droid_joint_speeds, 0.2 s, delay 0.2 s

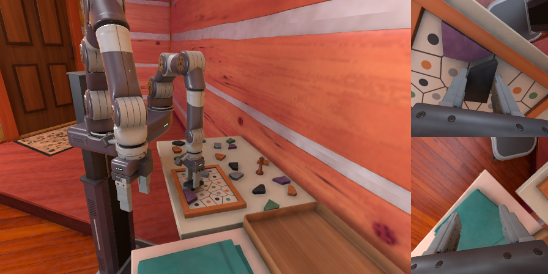R joints 38 15 16 120 0 30 -37, 307 -383 251, -1 0 -100, 1 100 0, 65. L joints -36 44 27 107 3 1 91, 316 3 60, 0 0 -100, -85 53 0, 42. Torso joints 885. Base. Camera 608 -771 614, -28 88 -38, 94 32 5

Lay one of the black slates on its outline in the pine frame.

[0.00, 0.01, 0.01, -0.01, 0.00, -0.02, 0.00, 0.31, 0.00, 0.03, -0.01, -0.01, 0.00, -0.01, 0.00, 0.64, 0.006, 0.000, 0.000, 0.00]
